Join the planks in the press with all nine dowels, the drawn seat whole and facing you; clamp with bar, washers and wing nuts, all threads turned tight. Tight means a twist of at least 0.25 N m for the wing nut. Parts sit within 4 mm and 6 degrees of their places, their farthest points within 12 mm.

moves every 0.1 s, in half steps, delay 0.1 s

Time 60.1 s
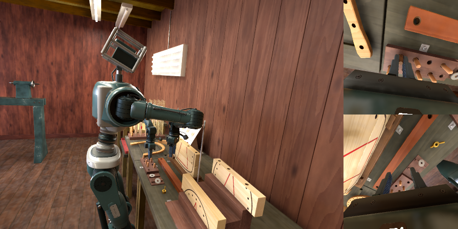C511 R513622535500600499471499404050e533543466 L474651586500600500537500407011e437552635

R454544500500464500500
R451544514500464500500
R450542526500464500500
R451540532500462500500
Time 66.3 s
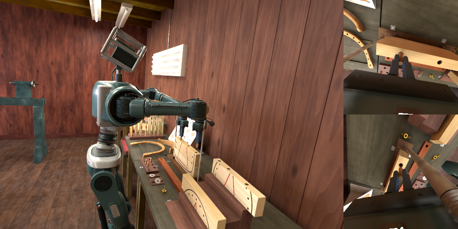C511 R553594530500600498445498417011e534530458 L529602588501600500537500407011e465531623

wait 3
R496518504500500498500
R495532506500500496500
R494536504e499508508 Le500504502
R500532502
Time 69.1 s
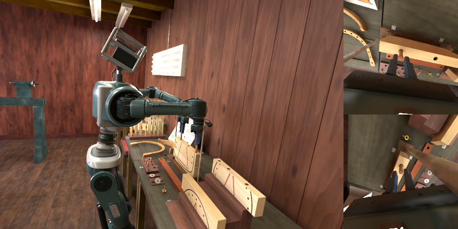C511 R552597530505600496445499417018e534530460 L529595588500600500537500407018e464529624

hold
hold
hold
hold
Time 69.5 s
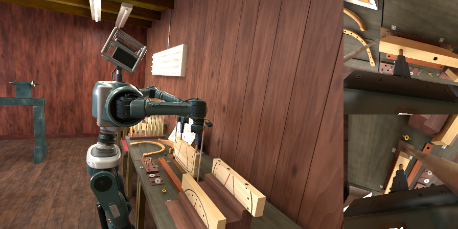C511 R552597530505600496445499417000e534530460 L529595588500600500537500407000e464528624

hold
R500502500 L500512500
R500506500 L496530500
R500508500 L496542500
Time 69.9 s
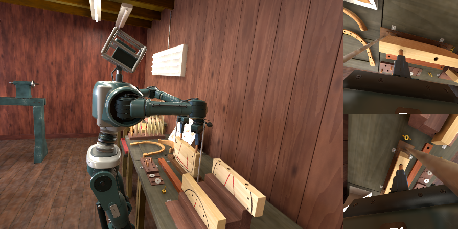C511 R552597530505600496445499417000e534530460 L530597588500600500537500407000e464529624

R502508500 L494552501
R504506502 L494560503
R504508502 L492562505
R504514502 L492556503
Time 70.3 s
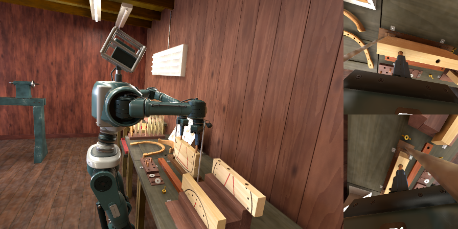C511 R552598530505600496445499417000e534530460 L530601588502600501537500407000e464531624

R504524500 L492550503
R502534498 L494540503
R502548498 L496526502
R504550498 L498516502
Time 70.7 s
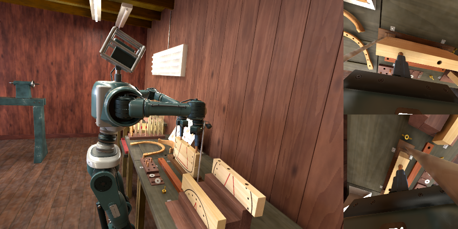C511 R552599530506600497445500417000e534531460 L529602588502600501537500407000e464532624

R502556496 L500510502
R499554494 L500508502
R497552494
R497546494 L502508502
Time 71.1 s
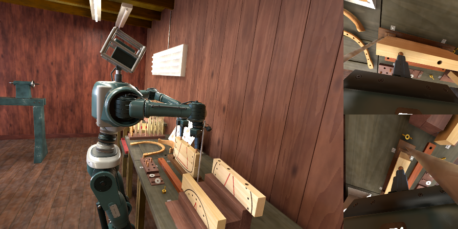C511 R552604530506600497444500417000e534533460 L529602588501600500537500407000e465532623

hold
R499544494
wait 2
R500514498 L500496502
R498488500496500502540 L498486500500500502522
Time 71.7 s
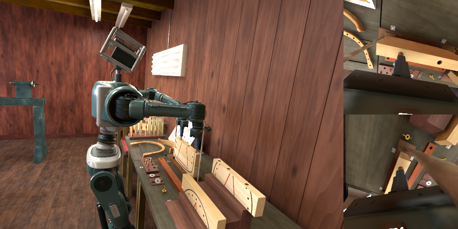C511 R552604530506600497444501417000e534533460 L529602588501600500537500407000e465532623

R484474505498502502540 L490482497
R462462503500506500540 L473484490e487484509
R436464481500514500540e500474472 L448506482e475492518
R424466454502524502500e499470446 L428532476e468502523
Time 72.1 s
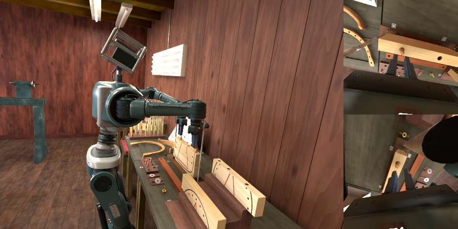C511 R547598530505600495442499419024e534531460 L526599587501600501537500407022e463530625

R437470425502530504500e497476418 L418548475
R462474405502534504500e490480407 L418554475
R495480396502532502500 L422562479
R521486392500530502500 L424570482
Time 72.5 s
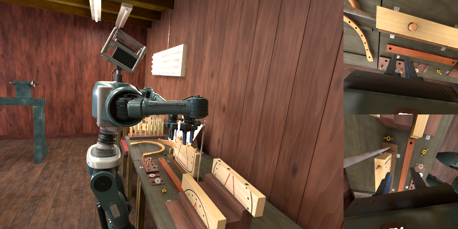C511 R536592514503600496426500433050e533526445 L509609582500600501537501407022e456532629

R541488394500530502500 L428572484498500500500
R554492403500528502500 L432572484
R571492416500526502500 L433574486
R586492428502524502500 L431576486
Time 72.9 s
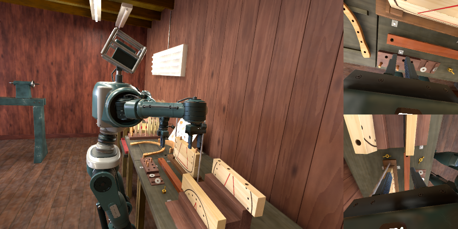C511 R545590493501600497413499450050e527526424 L494625579501600500537500407022e450539632

R596496444502520500500 L435572486
R605498455500518500500e502498504 L437568485
R607498463500516500500 L451552490
R604498469500516498500 L467536495
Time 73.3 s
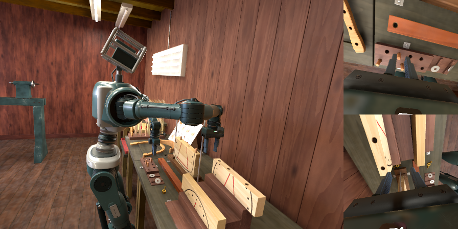C511 R565588481499600498407499463050e524527418 L480640576500600500537500407022e447548633

R582500475500512498500 L484520497
R557500483500508498500
R531500491
hold
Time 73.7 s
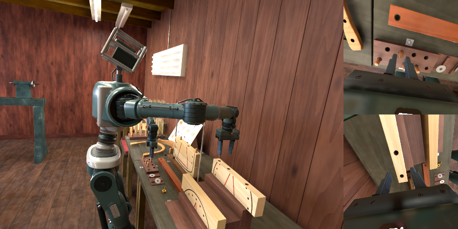C511 R580588476500600499404499471050e527527423 L477643576501600500537500407022e445551632

R500500502500500500500
hold
hold
R506506477 L502516498
R512512453 L502532498
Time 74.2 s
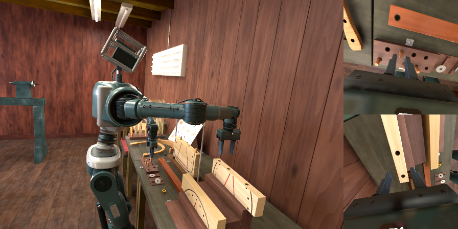C511 R580588476500600499404499471050e527527424 L477643576501600500537500407022e445551632

R519518422500502500500 L500538498
R524524408 L500534500500500500478
R523538420 L500520500
R521554442
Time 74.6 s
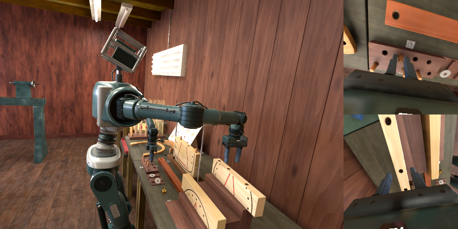C511 R585592459500600499404499472050e524529417 L478651576500600500537500407015e447555631

R515562469
R509562487
R502554498
R500544500e503508506
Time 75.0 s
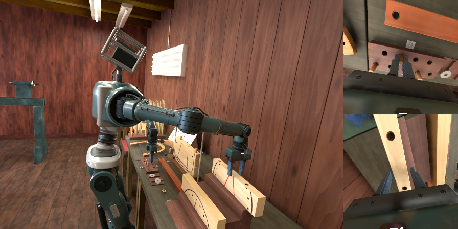C511 R587605453499600499404499472050e524534416 L478651576500600500537500407011e447555631

R500526502
hold
hold
R500500498500502500460
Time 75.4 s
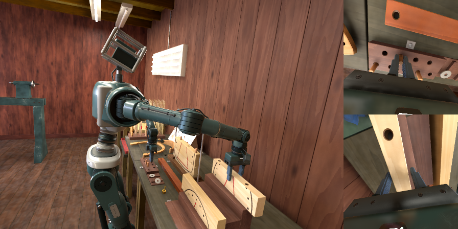C511 R587610453500600499404499472050e524536417 L478651576500600500537500407011e447555631

R500500498500502500460
R500500500500500500460
R498500500500500500462
hold
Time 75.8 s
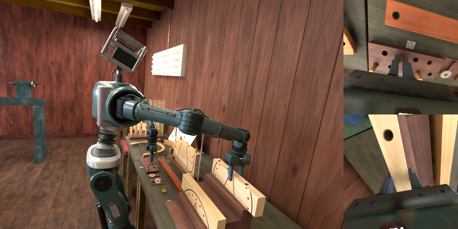C511 R587610453500600499404499472038e524536417 L478651576500600500537500407011e447555631

hold
hold
R494482503 L500478500
R486464505500498500500 L502452500
R464450519 L516426497e503458510
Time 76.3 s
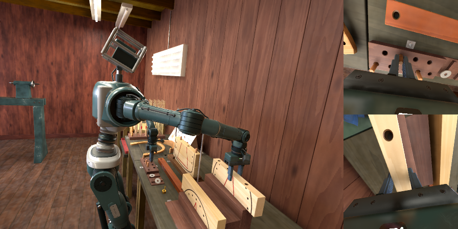C511 R586609453499600499404499473038e524535416 L478649576500600500537500407011e447554631

R437452534500496500500 L534414493e516450505
R419462543500494500500 L557418485
R414474546500494500500 L576430477
R412478548500494500500 L588436472
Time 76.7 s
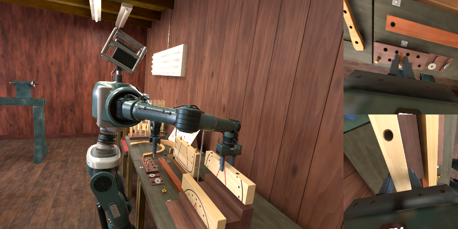C511 R577601458500600498404500470038e520532411 L482635574501600500537500407011e449545632

R412478550502494502500 L588436470
R414478548502494502500 L583434467
R418480545500494500500 L583432465
R437484536500496500500e500490500 L583434467500500500500
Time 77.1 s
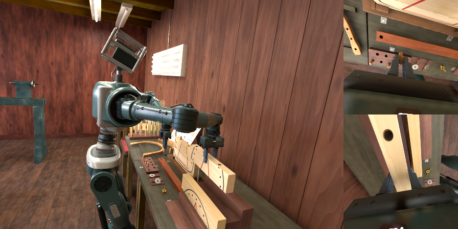C511 R557596469500600499406499466038e517530407 L502618567500600500537500407011e462539625

R456488526500496502500e502488504 L588436470
R479494512 L590440476
R492496505 L593442480
L595446484
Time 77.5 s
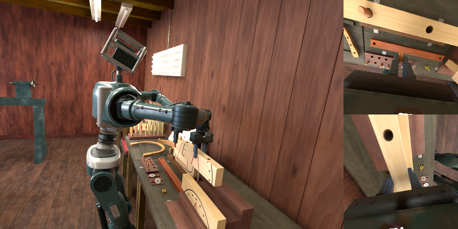C511 R547594475500600498407499463038e518529407 L521605561500600500537500407011e473534616

L591452488
L574462494
L550476498
L526488500
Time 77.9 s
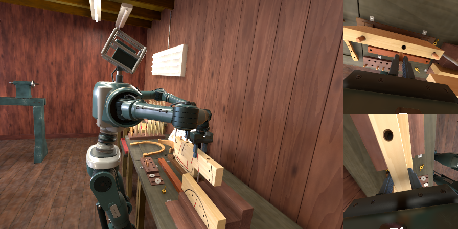C511 R547594475500600498407499464038e518529407 L539594558499600500536500407011e481531605

hold
hold
L500500500
hold
hold
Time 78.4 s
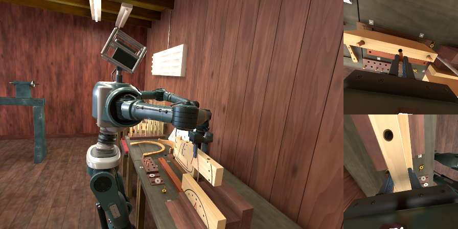C511 R547594475499600498407499464038e518529407 L542593558500600500537500407011e483530603

hold
R498496500
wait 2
R500496500
hold
L498508500
L494524501
L492534499
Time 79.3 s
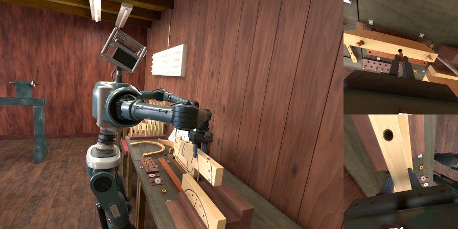C511 R547594475499600498407499464038e518529407 L542594557500600500537500407011e483530603

L496532500
L498526500
L500520500
L500518498
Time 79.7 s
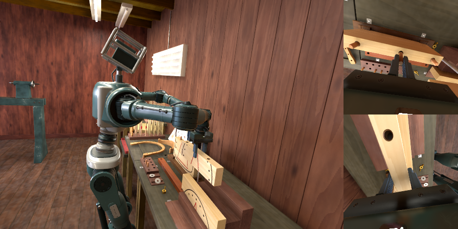C511 R547594475499600498407499464038e518529407 L541600558500600500537500407011e483534603

L500518500
L498514500
hold
hold
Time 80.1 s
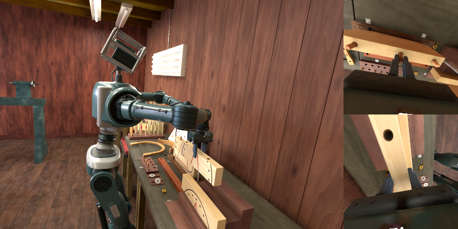C511 R547594475500600499407499464038e518529407 L541602557501600500537500407011e483535603

L498516502e502500498
L498522502500500502510
L498520502500500502507
L500508500500500500500
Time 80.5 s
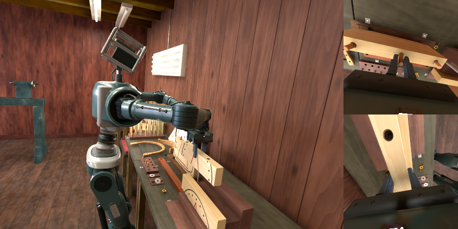C511 R547594475500600498407499464038e518528407 L541605557499600500537500407020e483535603

hold
L500492500
L500466500
L502440500
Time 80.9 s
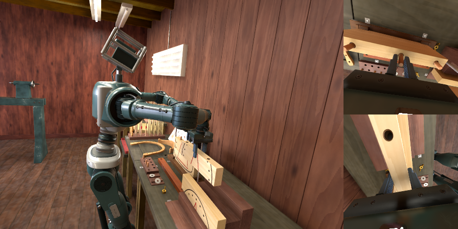C511 R547594475499600498407499464038e518528407 L541604557500600500537500407018e483535603

L500448500
L498478500
L500496500
hold
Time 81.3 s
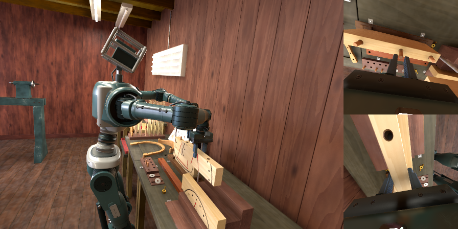C511 R547594475500600498407499464038e518528407 L541595557500600500537500407018e482531603

hold
L498500500500500500482
hold
hold
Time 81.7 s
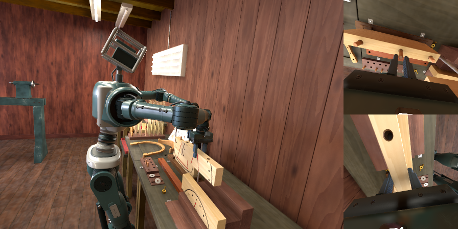C511 R547594475499600498407499464038e518528407 L541595557500600500537500407011e483531603

hold
L500502500
L498516500
L498532502
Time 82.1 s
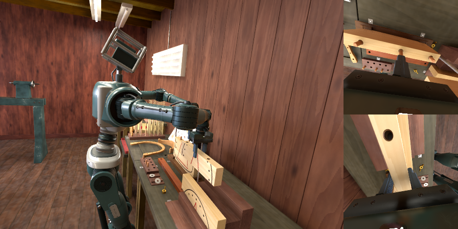C511 R547594475499600498407499464038e518528407 L541596557500600500537500407000e483531603

L496538502
L494548503
L494558503
L496554502
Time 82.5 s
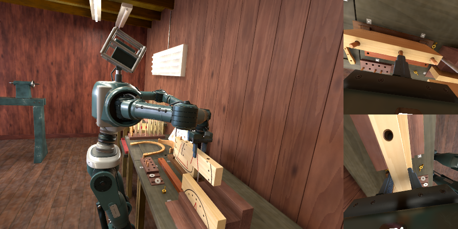C511 R546594475500600499407499464038e518528407 L541600557501600500537499407000e483533603

L494550504
L494544504
hold
R504500502500500500500
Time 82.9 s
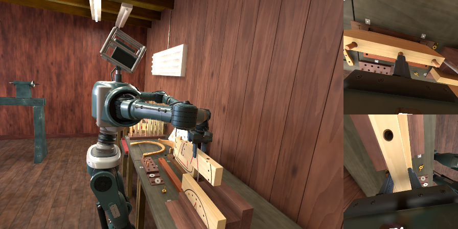C511 R546594475500600499407499464038e518528407 L541602557502600500537499407000e483535603

hold
R504498502
L494540504
L496516502
L496490502500500504522
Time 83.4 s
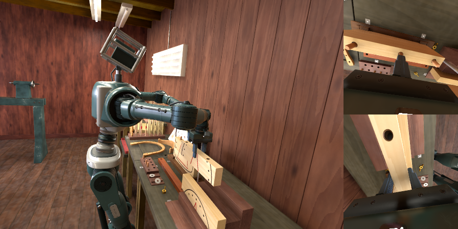C511 R546594475500600499407500464038e517528407 L541602557501600500537499407000e483535603

L486480501
R498494504 L470478501
R491492517 L440498501
R487490537 L416520505
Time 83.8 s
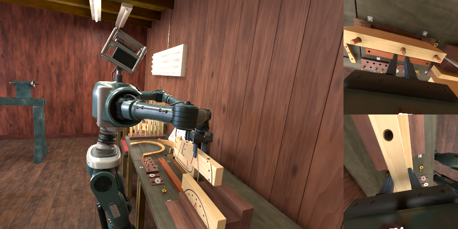C511 R547594475500600499407499464038e518529407 L538599557500600500537500407019e481533605

R479486564 L402534508
R473482585 L399538511
R470480595 L401542518e454506548
R470478597 L406546526
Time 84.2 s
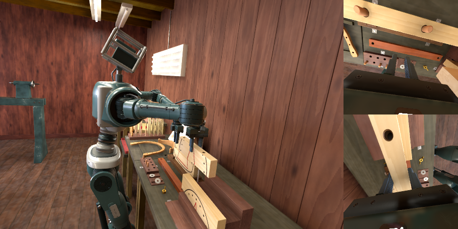C511 R542591490500600498407499464038e523527416 L517606560500600500537500407022e473534616

R472478597 L411550534
R472480597 L413552538
R472484599e522484594 L417554541
R474486599 L419556543
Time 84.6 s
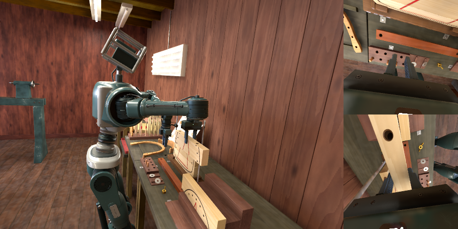C511 R537587511500600498407500464038e531525435 L498617567500600500537500407022e461537626

R478488600502500502500 L417556543
R483492602 L418556545
R485496602 L419556543
R487496602 L421556543
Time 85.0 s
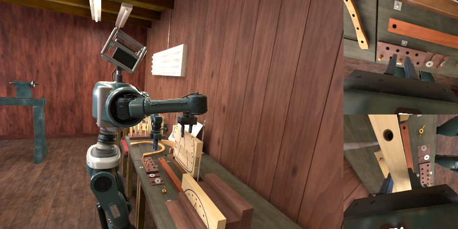C511 R533586532500600499407499464038e534523455 L481629577500600500537500407022e447542634

R488496599 L421554543
R490498593 L425550541
R492500573 L440540531500500500500e435514510
R494498549 L460528522e450514504
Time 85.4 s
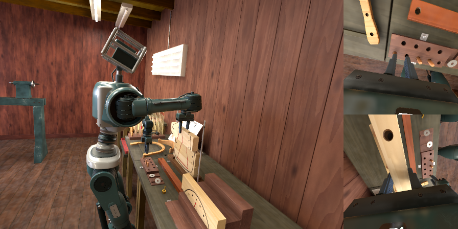C511 R530586553500600499407499464038e531525476 L465640585500600500537500407022e431546638

R500498522 L479514512e472506502
R501496506500500500500 Le494500501
hold
hold
